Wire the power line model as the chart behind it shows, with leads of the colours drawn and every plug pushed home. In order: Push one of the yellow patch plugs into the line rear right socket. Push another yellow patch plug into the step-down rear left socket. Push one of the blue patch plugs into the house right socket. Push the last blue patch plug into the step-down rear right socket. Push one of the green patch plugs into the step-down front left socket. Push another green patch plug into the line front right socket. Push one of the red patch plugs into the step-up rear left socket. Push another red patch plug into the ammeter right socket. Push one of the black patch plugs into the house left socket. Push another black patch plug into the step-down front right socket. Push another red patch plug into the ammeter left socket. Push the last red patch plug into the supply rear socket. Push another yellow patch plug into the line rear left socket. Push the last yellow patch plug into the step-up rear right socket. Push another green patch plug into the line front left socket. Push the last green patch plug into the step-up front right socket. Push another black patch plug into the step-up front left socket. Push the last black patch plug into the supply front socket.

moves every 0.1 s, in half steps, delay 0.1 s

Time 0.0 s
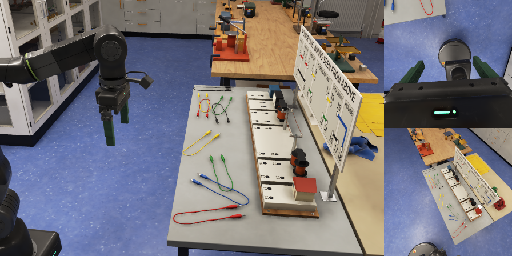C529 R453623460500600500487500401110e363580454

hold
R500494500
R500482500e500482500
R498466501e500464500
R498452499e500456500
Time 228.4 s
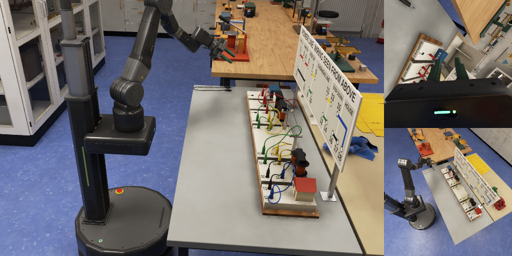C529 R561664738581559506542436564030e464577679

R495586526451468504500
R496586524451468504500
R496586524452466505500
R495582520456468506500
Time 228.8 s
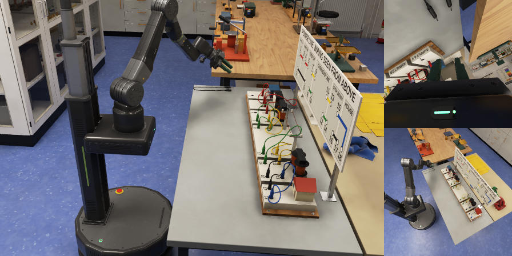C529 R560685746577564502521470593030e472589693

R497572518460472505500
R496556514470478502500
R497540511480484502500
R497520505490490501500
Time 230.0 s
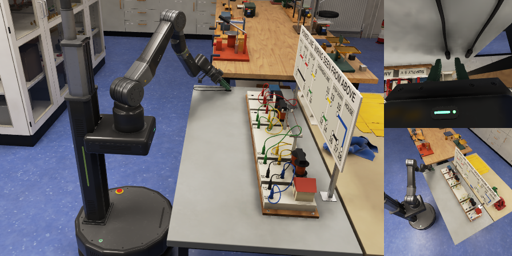C529 R559711750575567498502500600030e479603705

R498508499
hold
hold
R499498498500500500470
hold
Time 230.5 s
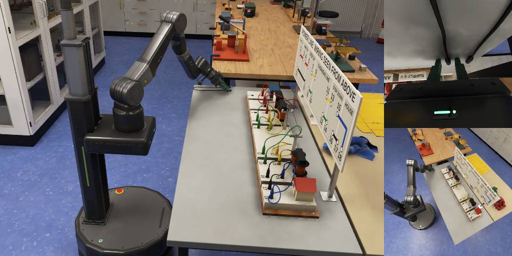C529 R559714750575567499502500600030e480605705

hold
hold
hold
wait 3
R498476499
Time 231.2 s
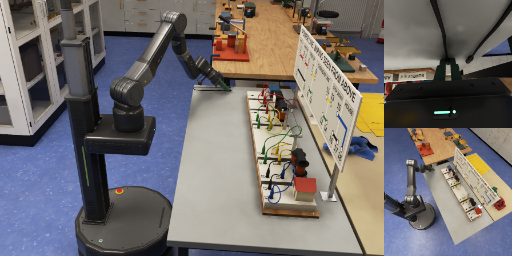C529 R559714750575567499502500600010e480605705

R494450500504504501500
R484420502520514503500
R470400504532524503500
R450386506541530505500
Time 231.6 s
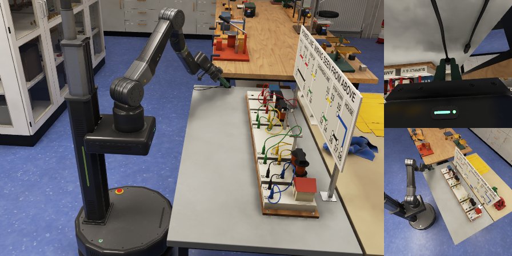C529 R558705751574567499506494600010e476599702

R434384508546532510500
R431386507548534513500
R435392504549534513500
R440394501550532515500
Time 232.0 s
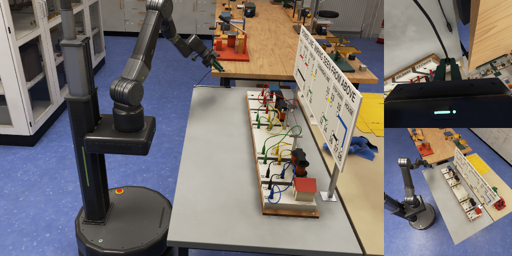C529 R544678753569572507533460586010e458580688

R447394496551532517500
R456396492551532517500
R466398489549532517500
R472400483549532517500
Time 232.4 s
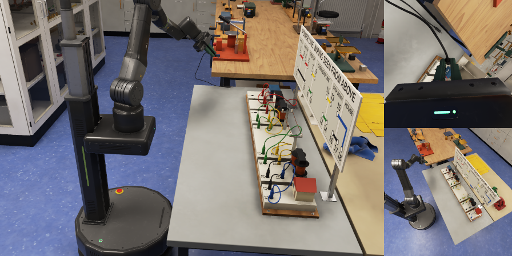C529 R533656752564575518556438555010e448570673

R479400479549532517500
R486400473549532519500
R489400470549532519500
R495402466549532519500
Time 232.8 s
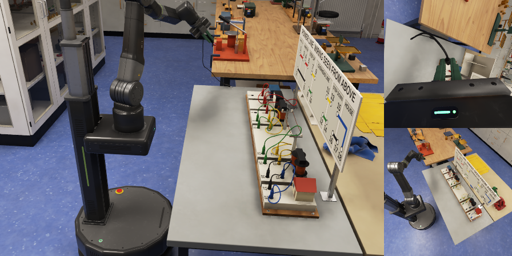C529 R529634748560574531573434516010e440564658

R498404463549532519500
R499402461550532521500
R496402457548532522500
R492412442546532522500
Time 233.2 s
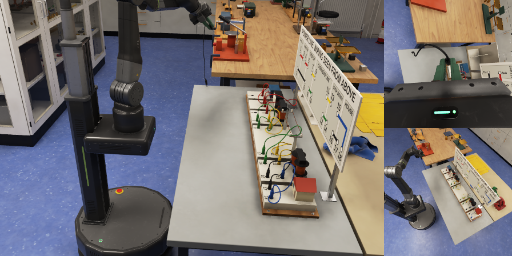C529 R529616741558570542581445480010e435562647

R489432426544532525500
R487482416537532529500
R488532416526534534500
R494560429516532535500
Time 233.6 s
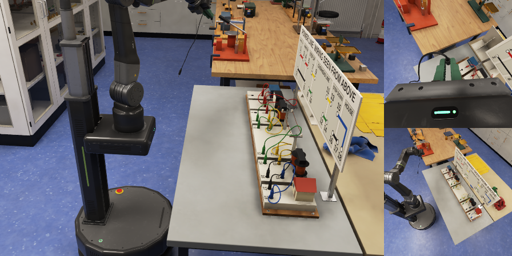C529 R526604727557565550580472446010e427561634

R499566444511530532500
R506568457508528527500
R512570463503528524500
R522572469497528520500
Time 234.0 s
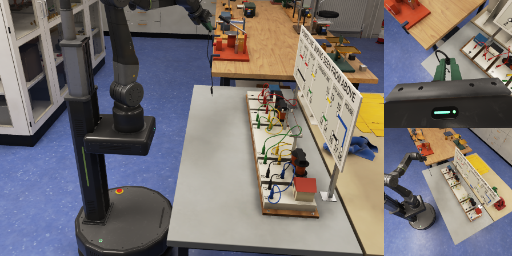C529 R526617714551573545569496428010e424561631

R529574471494528516500
R545576462494536514500
R560578448493544510500
R576576432493550506500
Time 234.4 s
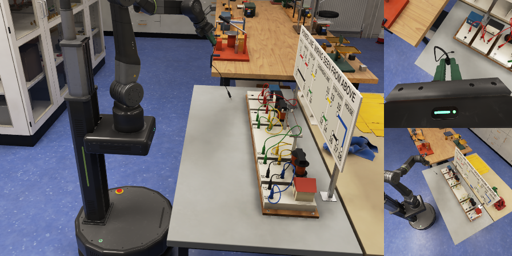C529 R534635706550581529547502412010e433561640

R586572421494556502500
R590570416494556500500
R590568416495554495500
R590568414495552491500
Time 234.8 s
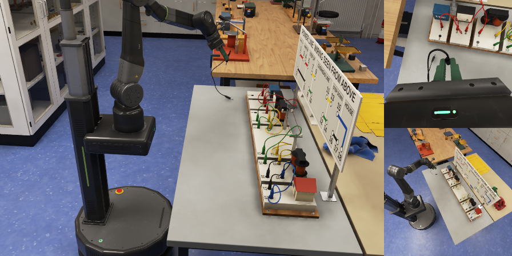C529 R552651689555584504509499400010e448564650

R590568414494550487500
R588566415496546487500
R587568417498542486500
R578576424500538485500
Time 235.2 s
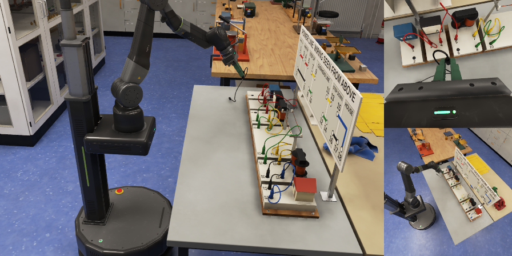C529 R571666671558579481473497404010e468571656

R567586435500532485500
R544588456499522490500
R523582477501512496500
R508566491501506498500
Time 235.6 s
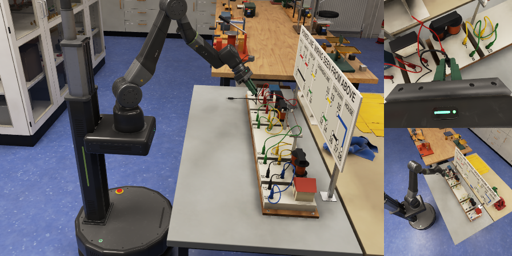C529 R583682660559575469455499411010e483579658

R501548498
R498526499
hold
hold
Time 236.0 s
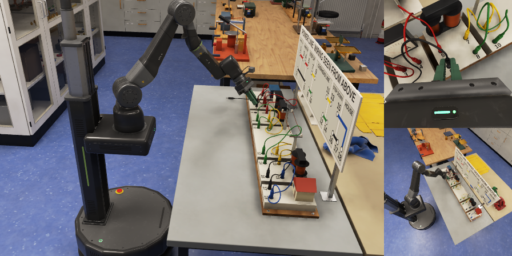C529 R584693659559574468452500412010e490584660

hold
hold
hold
hold
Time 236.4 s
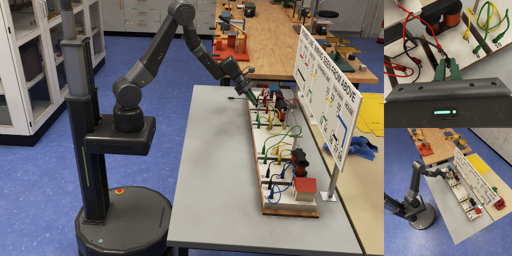C529 R584693659559574468452500412010e490584660

R498506501
R496512501
R496514501
R498510499
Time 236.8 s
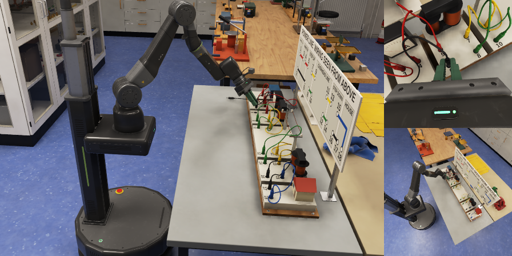C529 R584695660559574468452500412010e491585660

R498508499
R498508499
R498508499
R499510498
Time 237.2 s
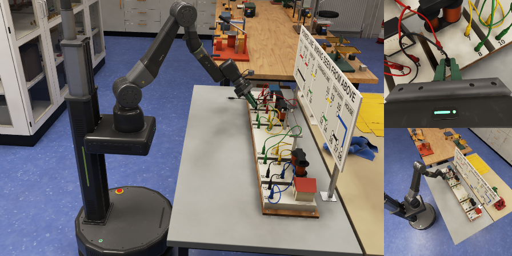C529 R584697660559574468452500412010e492586660

R498512499501500502500
R498512499
R498516499501500504500
R498518499
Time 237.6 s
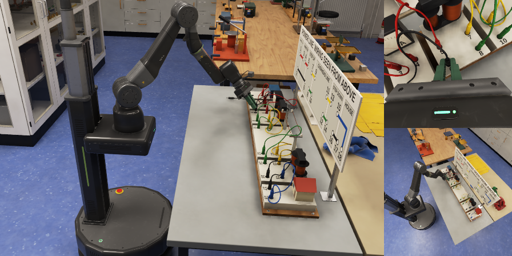C529 R584700659559575468452500412010e494587661

R498520499
R498526499
R499524498503500503500
hold
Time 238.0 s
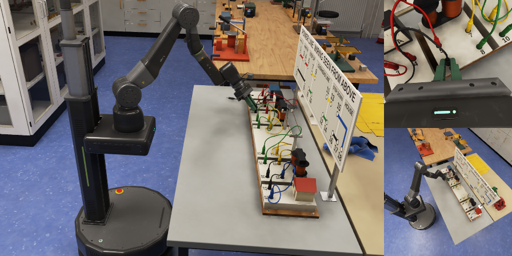C529 R584701659559574468452500412010e495588661

hold
hold
R498508499
R498500499501500504520
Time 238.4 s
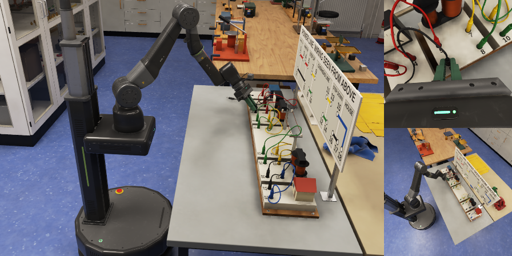C529 R584701659559574468452500412010e495588661

R498498499
hold
hold
R496494501
